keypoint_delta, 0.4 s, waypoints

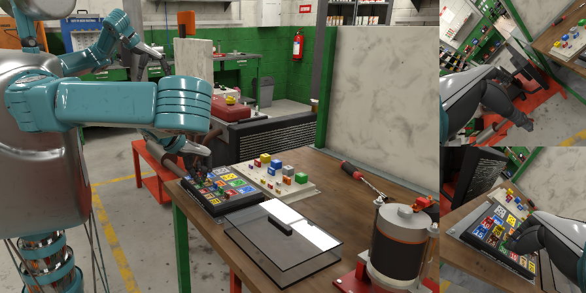R -63 421 843, 8 100 4, 90 -9 42, 0, tips 15 41 124, 16 54 125, 7 45 64. L -240 192 1179, 0 100 0, -87 0 -49, 96, tips 15 12 123, 21 -106 124, 4 -106 125. Base. Camera 480, -1 36 93, 100 2 0

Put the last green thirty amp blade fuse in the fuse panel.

R500510498498501499498501499t506533482i508467480m500500499 L501500500 B500500500
